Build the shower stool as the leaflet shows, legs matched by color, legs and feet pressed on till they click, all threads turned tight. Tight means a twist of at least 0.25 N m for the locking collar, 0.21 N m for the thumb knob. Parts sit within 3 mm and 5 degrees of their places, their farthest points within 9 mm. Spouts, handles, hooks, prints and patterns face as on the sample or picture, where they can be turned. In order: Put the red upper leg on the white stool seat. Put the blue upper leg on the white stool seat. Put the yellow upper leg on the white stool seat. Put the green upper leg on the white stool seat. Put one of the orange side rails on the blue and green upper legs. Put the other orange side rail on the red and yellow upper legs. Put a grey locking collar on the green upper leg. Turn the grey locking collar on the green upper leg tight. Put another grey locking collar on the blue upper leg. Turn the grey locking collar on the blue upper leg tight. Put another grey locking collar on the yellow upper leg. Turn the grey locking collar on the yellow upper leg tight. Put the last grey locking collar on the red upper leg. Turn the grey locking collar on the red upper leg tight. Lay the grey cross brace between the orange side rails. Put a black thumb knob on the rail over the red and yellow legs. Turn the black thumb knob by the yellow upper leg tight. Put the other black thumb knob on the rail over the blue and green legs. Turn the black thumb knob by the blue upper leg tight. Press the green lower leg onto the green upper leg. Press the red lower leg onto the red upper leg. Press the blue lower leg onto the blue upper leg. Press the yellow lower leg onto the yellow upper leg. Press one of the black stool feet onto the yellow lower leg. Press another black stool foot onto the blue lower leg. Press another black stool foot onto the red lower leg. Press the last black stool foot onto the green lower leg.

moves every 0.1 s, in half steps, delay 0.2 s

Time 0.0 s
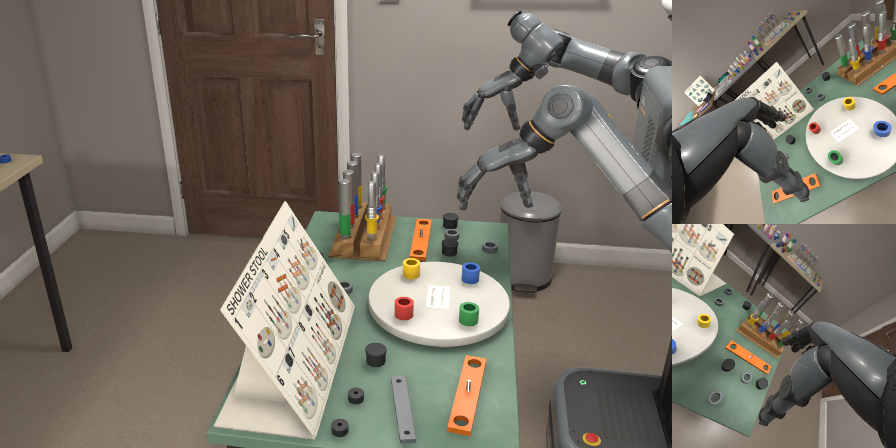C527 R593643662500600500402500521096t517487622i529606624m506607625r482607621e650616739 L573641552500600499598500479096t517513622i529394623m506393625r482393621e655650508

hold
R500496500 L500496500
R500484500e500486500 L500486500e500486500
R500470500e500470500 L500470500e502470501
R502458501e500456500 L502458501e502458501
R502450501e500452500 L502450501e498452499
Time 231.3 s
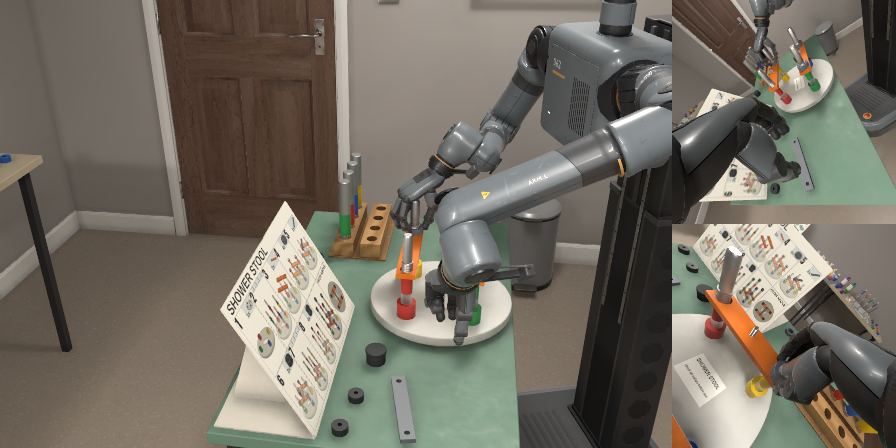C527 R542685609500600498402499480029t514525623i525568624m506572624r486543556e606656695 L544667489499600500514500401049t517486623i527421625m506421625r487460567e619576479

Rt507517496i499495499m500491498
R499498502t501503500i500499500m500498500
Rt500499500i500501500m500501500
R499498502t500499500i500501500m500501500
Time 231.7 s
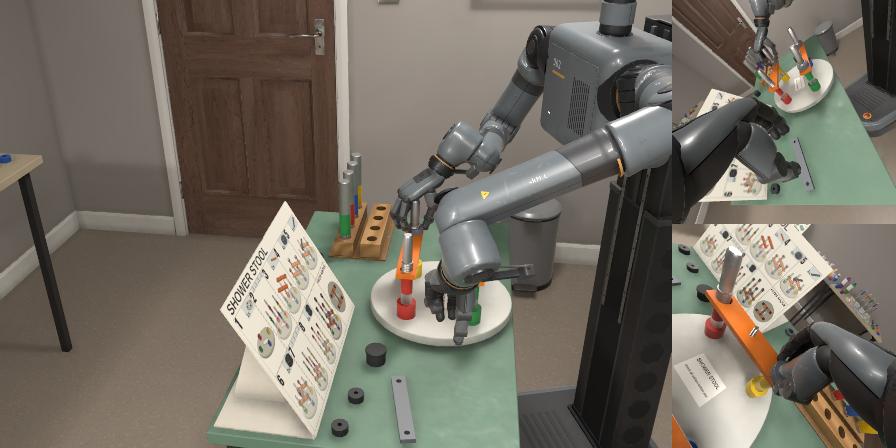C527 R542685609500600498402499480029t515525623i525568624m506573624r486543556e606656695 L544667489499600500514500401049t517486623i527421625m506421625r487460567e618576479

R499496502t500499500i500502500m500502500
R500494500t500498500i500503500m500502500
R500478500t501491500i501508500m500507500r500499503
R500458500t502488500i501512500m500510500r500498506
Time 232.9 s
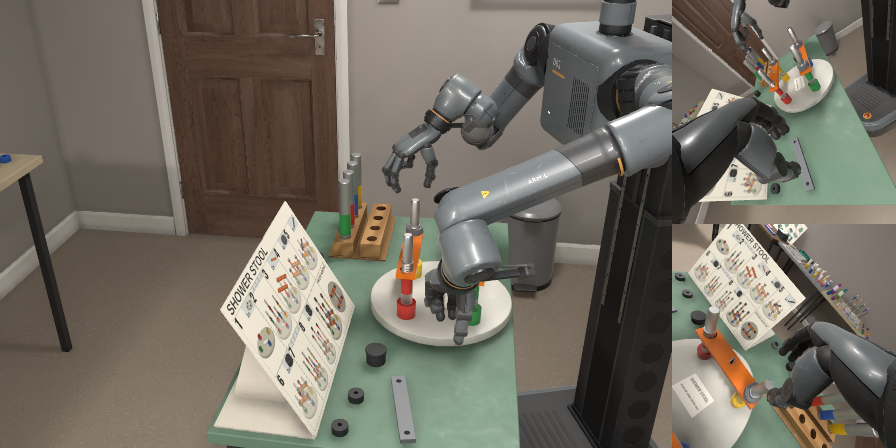C527 R537656609500600498402500480055t516511623i527582624m506583624r487540566e591654687 L544667489499600500514500401049t517486623i527421625m506421625r487460567e619576479

R396484500502494501500 L499500502
R396488500499494502500
R398490498499494502500
R396490498501494502500
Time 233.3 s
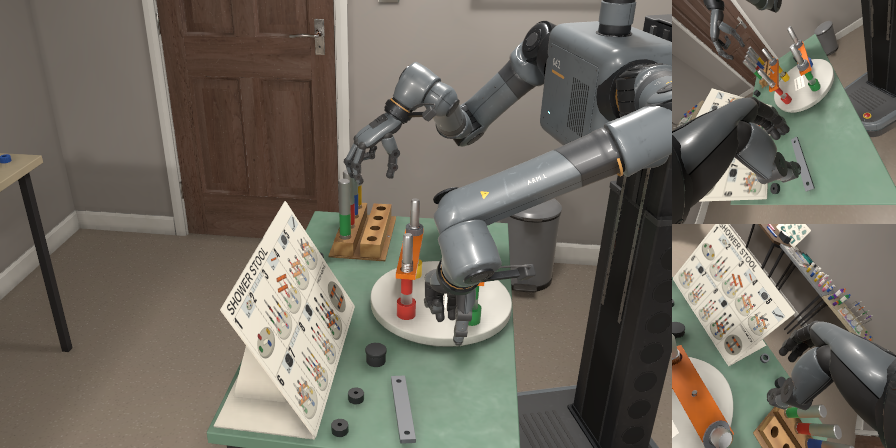C527 R515651608501600499403501476056t516511623i527582624m506583624r487540567e579649681 L544667489499600500514500401049t517486623i527421625m506421625r487460567e619576479

R394494497501494502500
R398498498499496502500
R406502499499496502500
R418510500501496502500
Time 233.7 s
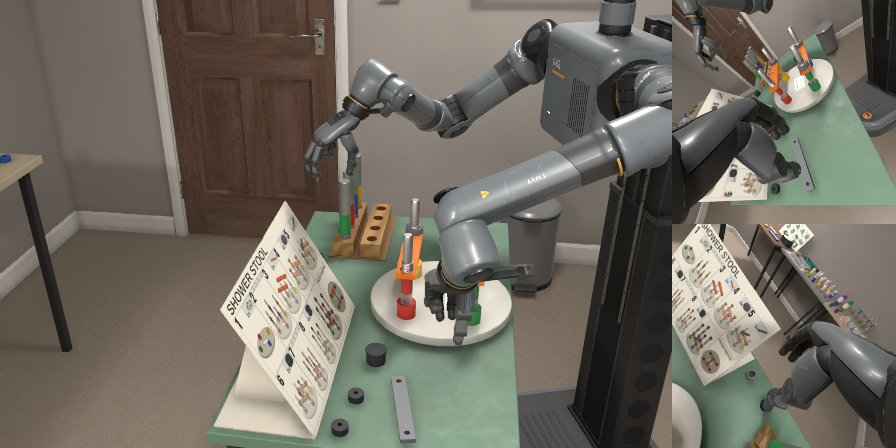C527 R493649607501600500404501472056t516511623i527582624m506583624r487540567e568641676 L544667489499600500514500401049t517486623i527421625m506421625r487460567e618576479

R441520501
R465526500
R483518501
hold
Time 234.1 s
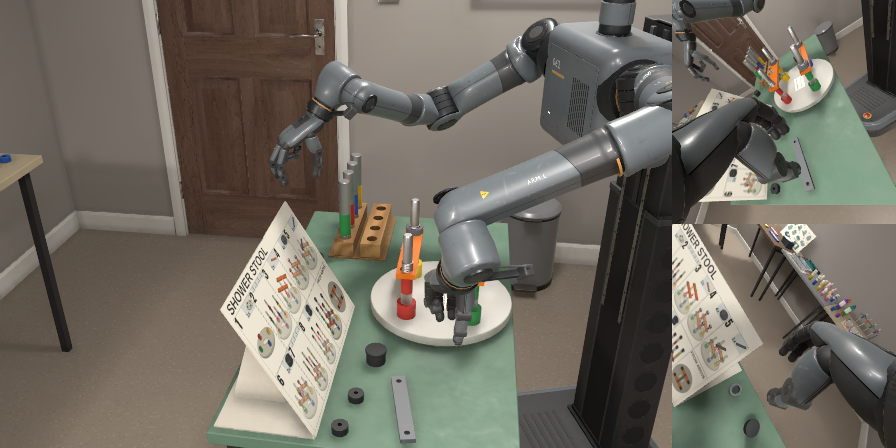C527 R475651607501600501405501469056t516511623i527582624m506583624r487540567e561635670 L544667489499600500514500401049t517486623i527421625m506421625r487460567e618576479

hold
hold
R501522498
R501542498
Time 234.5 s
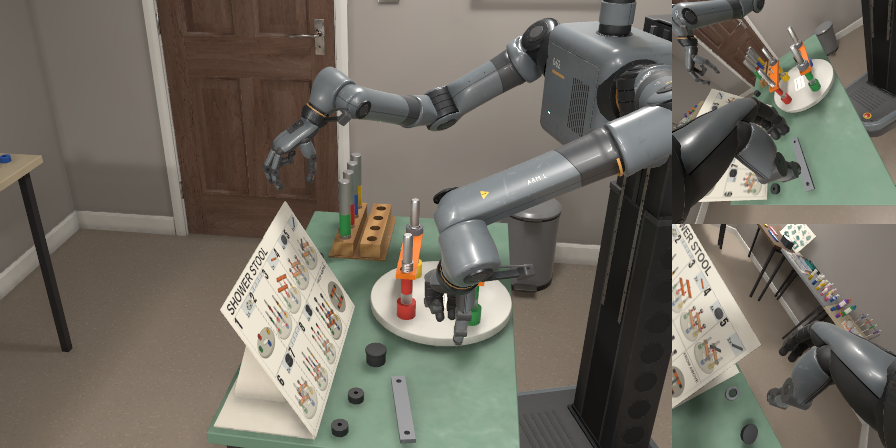C527 R473653607500600501405501469056t516511623i527582624m506583624r487540567e561634669 L544667489499600500514500401049t517486623i527421625m506421625r487460567e618576479

R501554498e511514505
R501558498
R502560501
R502558499
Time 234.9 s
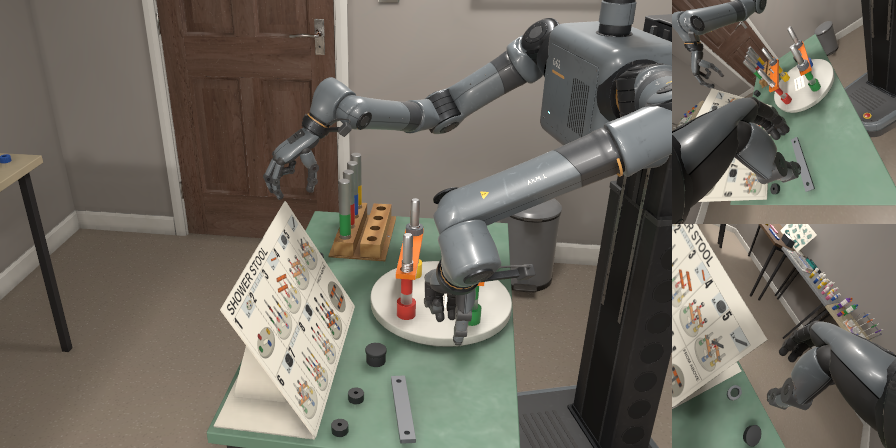C527 R473660606500600501405500469056t516511623i527582624m506583624r487540567e563637669 L544667489499600500514500401049t517486623i527421625m506421625r487460567e618576479

R502560499
R501558496
R501560498
R501560498
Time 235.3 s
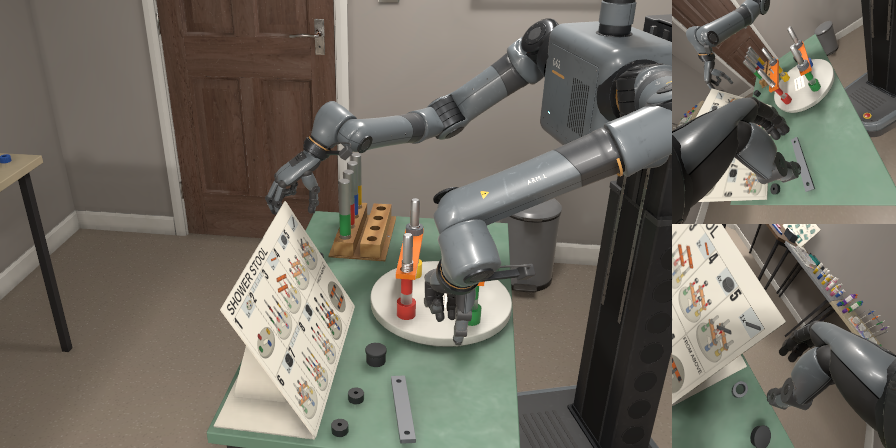C527 R473673606500600501405500469056t516511623i527582624m506583624r487540567e566641669 L544667489499600500514500401049t517486623i527421625m506421625r487460567e618576479

R501558498
R502558499
R502558499
R501558498
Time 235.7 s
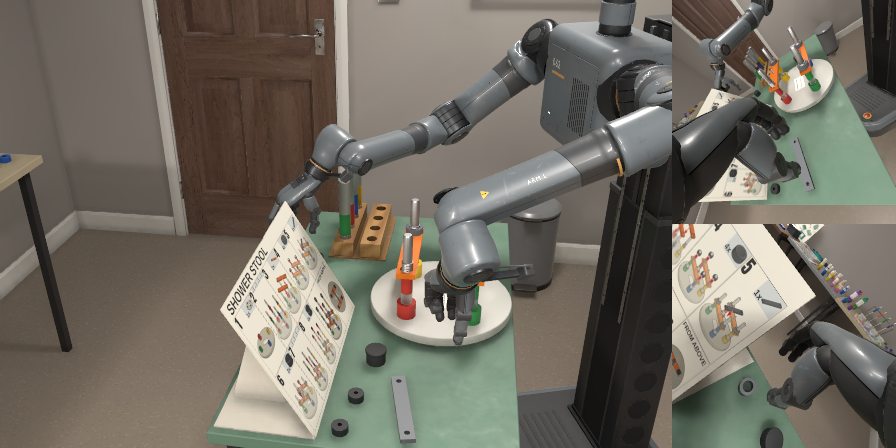C527 R473686605500600501405501469056t516511623i527582624m506583624r487540567e568644667 L544667489499600500514500401049t517486623i527421625m506421625r487460567e618576479

R501558498
R502560499
R502558499
R501558498
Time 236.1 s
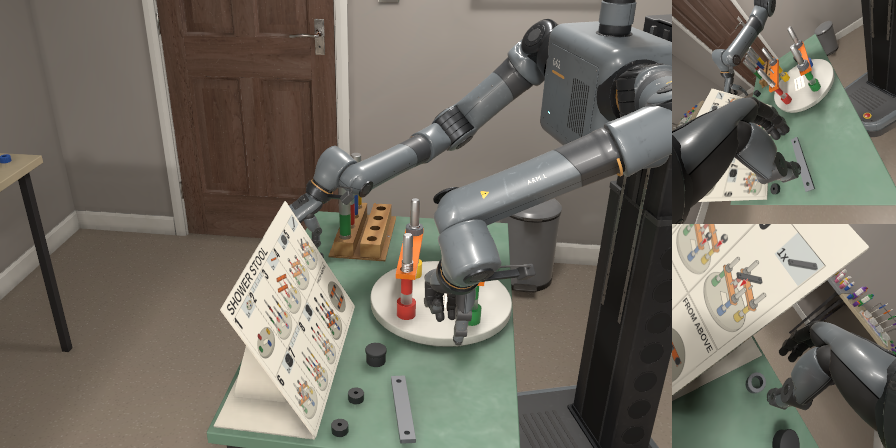C527 R473699605500600501405501469056t516511623i527582624m506583624r487540567e570646664 L544667489499600500514500401049t517486623i527421625m506421625r487460567e618576479

R501554498
R501548498
R500538500
R500530500
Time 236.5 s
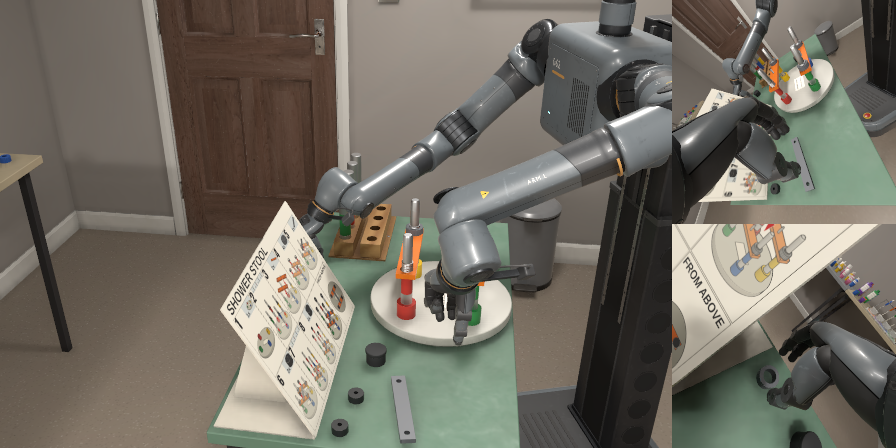C527 R474712604500600500405501469056t516511623i527582624m506583624r487540567e571647660 L544667489499600500514500401049t517486623i527421625m506421625r487460567e618576479

R502524501
R502520501
R500512500
hold
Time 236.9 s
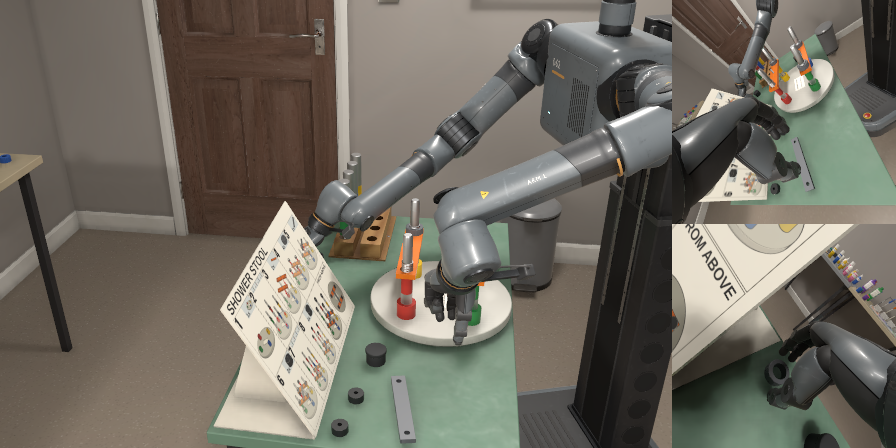C527 R474719604500600500405500469056t516511623i527582624m506583624r487540567e571648657 L544667489499600500514500401049t517486623i527421625m506421625r487460567e618576479

R500500500
hold
Rt501504500i500497500m500497500
Rt501509500i499491500m500492500
Rt500513500i499488500m500488500
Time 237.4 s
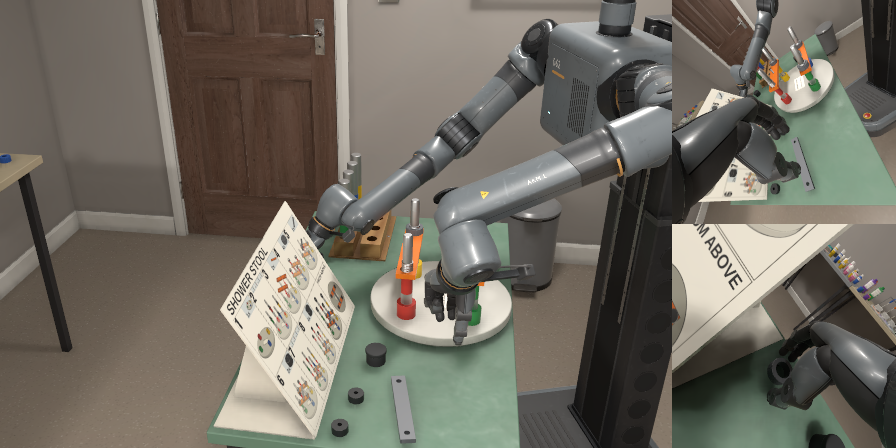C527 R474721604500600500405500469055t516511623i527582624m506583624r487540567e571648656 L544667489499600500514500401049t517486623i527421625m506421625r487460567e618576479

Rt500511500i499488500m500488500
Rt500508500i500496500m500495500
Rt500498500i500501500m500501500
Rt502515496i499493498m500493497r500500499
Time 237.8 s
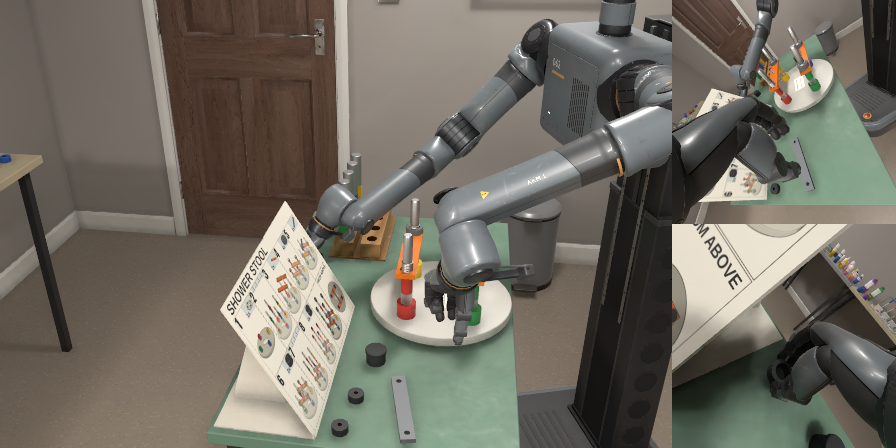C527 R474721604500600500405500469033t516521623i526571625m506571625r487540567e571648656 L544667489499600500514500401049t517486623i527421625m506421625r487460567e618576479

Rt503531490i499483496m500484494r500500497
R500496500t505542482i498477492m500479491
R500476500t505540483m500480492r500500497
R499452502t506541482i498476492m500478491r500500497
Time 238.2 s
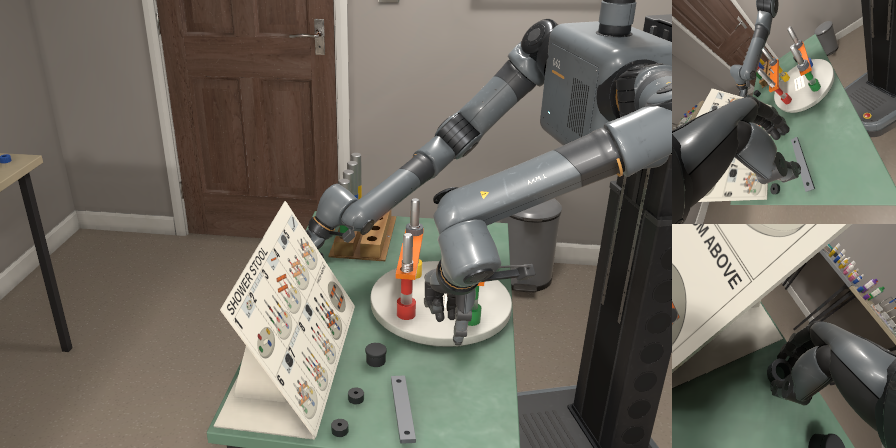C527 R474721604500600500405500469030t516524623i526570624m506570624r487540565e571648656 L544667489499600500514500401049t517486623i527421625m506421625r487460567e618576479

R499428502t507540483m500479492r500500497e497494539
R502410501t507537485i498479494m500480493r500500497
R500400500t506533488i498481495m500483494r500500497
R500396500t506530490i499483495m500485494
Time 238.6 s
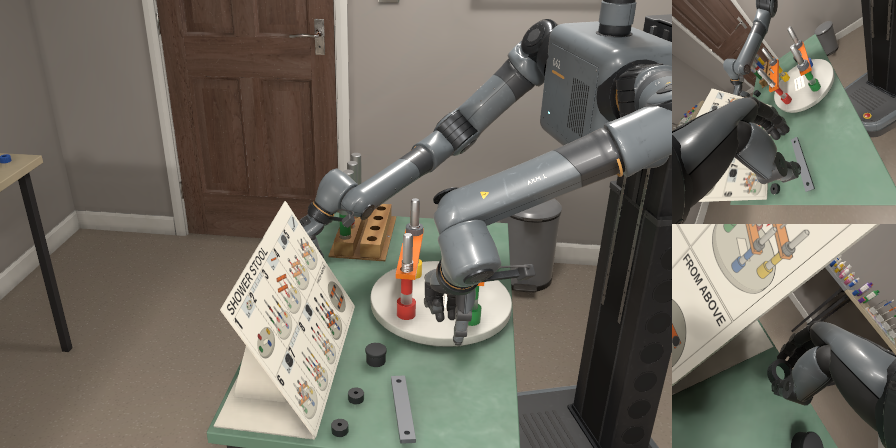C527 R474709604500600500405500469029t515524623i526570624m506569624r487540561e571647661 L544667489499600500514500401049t517486623i527421625m506421625r487460567e618577479

R500394500t505526492i499485496m500487495r500501498
R500396500t504523494i499487497m500489496
R498394499t503521495m500490497r500501499
R498394501t503520495i499488497m500491497r500501499e477470514
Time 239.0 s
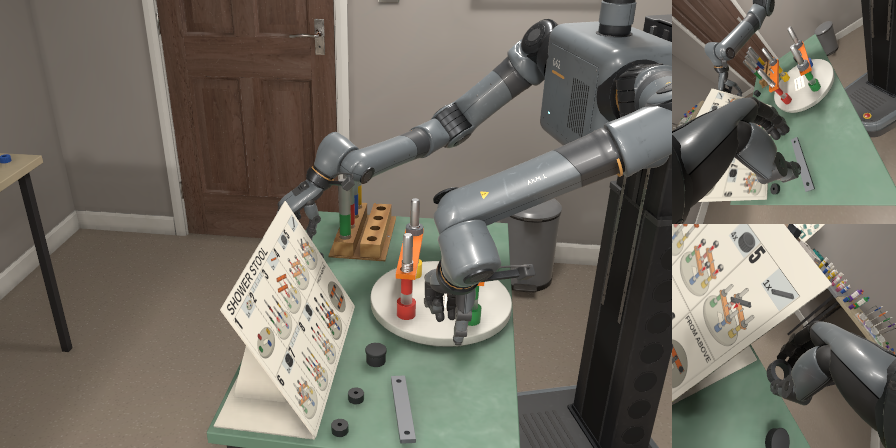C527 R474686604500600500405500469030t517523623i526570625m506569624r487541558e569645667 L544667489499600500514500401049t517486623i527421625m506421625r487460567e618577479

R500394500498500499500t503519495i499489497r500501499e476468511
R502396499t503520495r500501499
R513402491500498500500t503525493i499487496m500489496
R528416483500496500500t503528491i499485496m500487495
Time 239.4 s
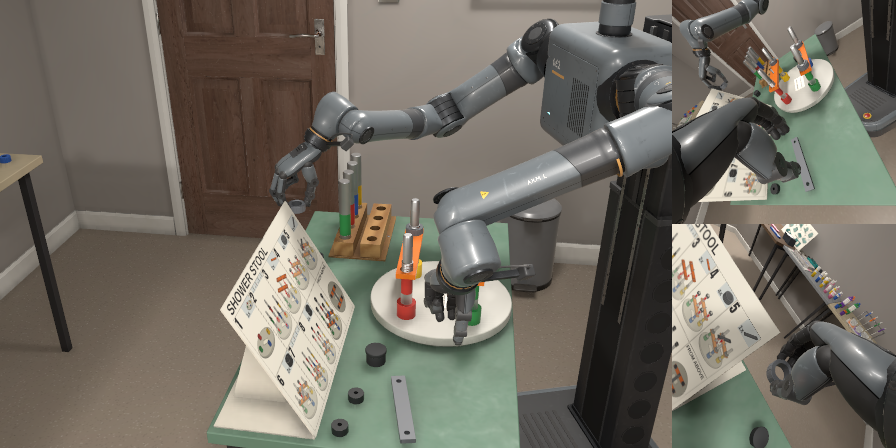C527 R474663605500600499405500469030t517523623i526570625m506569624r487542557e564639669 L544667489499600500514500401049t517486623i527421625m506421625r487460567e619577479

R554444468500492500500t504530490i499484495
R577474454501488498500m500486495
R587494447501484498500
R590502444500482500500
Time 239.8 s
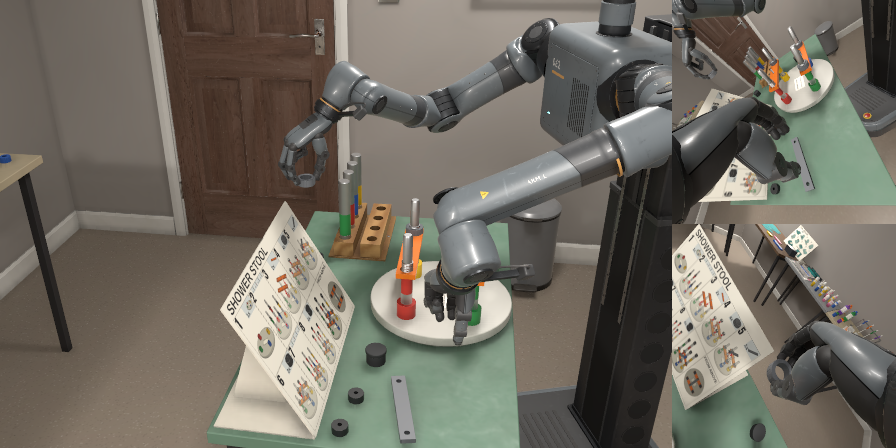C527 R483648599499600499406499465030t516523623i526570624m506569624r486543556e562636669 L544667489499600500514500401049t517486623i527421625m506421625r487460567e618577479

R590506444500482500500t504528491i499484496m500487495
R590508446501482498500
R590508446501482498500t504526492i499486496m500488496
R590510446500482500500t503525492m500489496
